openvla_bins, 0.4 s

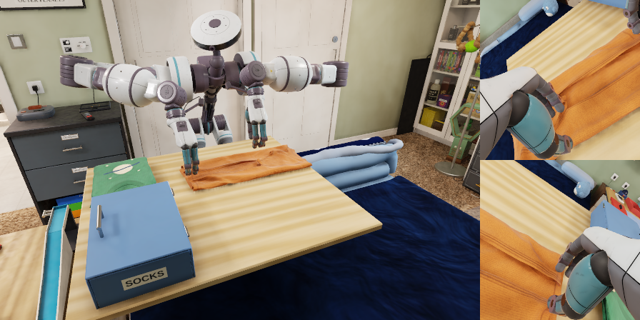R -173 19 1038, 2 86 50, 31 47 -83, 46, tips 21 25 153, 30 91 155, 5 91 154. L 56 -81 1165, -3 83 56, -28 -55 79, 46, tips 21 -25 154, 30 -91 155, 6 -91 154. Base. Camera 1407, -2 -89 -46

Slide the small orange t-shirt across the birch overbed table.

122 116 128 126 160 140 98 128 128 128 128 128 128 128 128 128 121 139 90 116 168 149 99 128 128 128 128 128 128 128 128 128 128 128 128
